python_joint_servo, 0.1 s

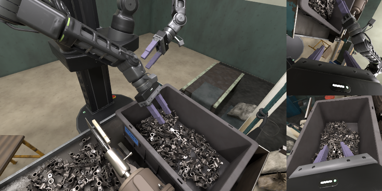R joints 26 57 39 117 -139 41 -83, 606 -47 172, 65 19 -73, 28 -96 0, 50. L joints 65 31 53 134 25 36 153, 380 56 288, 6 -86 -51, 14 -50 85, 77. Torso joints 575. Camera 822 -386 640, -53 51 -68, 67 74 3
right.servo_j([0.455, 0.990, 0.672, 2.037, -2.425, 0.712, -1.442])
right.gripper.move(0.050)
left.servo_j([1.140, 0.540, 0.919, 2.347, 0.433, 0.625, 2.663])
left.gripper.move(0.077)
torso.move(0.575)

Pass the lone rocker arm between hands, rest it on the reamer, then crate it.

right.servo_j([0.513, 0.896, 0.753, 2.184, -2.477, 0.776, -1.368])
left.servo_j([1.141, 0.538, 0.920, 2.348, 0.434, 0.624, 2.663])
